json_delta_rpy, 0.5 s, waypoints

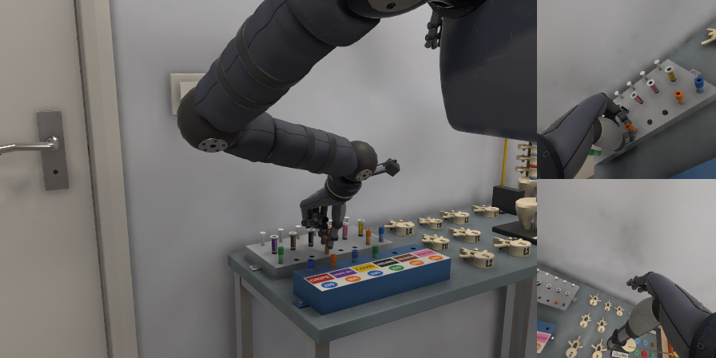R 529 -205 438, 0 0 -100, 100 0 0, 96, tips 15 -12 123, 21 106 124, 4 106 125, -13 107 122, -28 104 102. L 538 63 30, 6 1 -100, -98 -17 -6, 1, tips 15 -35 124, 16 -57 125, 6 -44 70, -10 -40 62, -21 -39 56. Camera -328 466 367, 93 -30 -21, -31 -95 -2

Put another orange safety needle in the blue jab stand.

{"right": {"position": {"x": 0.1, "y": 0.1, "z": 0.0}}, "left": {"position": {"x": -2.8, "y": -4.1, "z": 46.2}, "grip": 0.00, "thumb": {"thumb_x": -0.1, "thumb_y": -3.9, "thumb_z": -1.5}, "index": {"index_x": 0.0, "index_y": 4.0, "index_z": -1.0}, "middle": {"middle_x": 0.0, "middle_y": 0.1, "middle_z": -2.0}, "ring": {"ring_x": -0.1, "ring_y": -0.1, "ring_z": -0.7}, "little": {"little_x": 0.0, "little_y": -0.8, "little_z": -0.6}}}
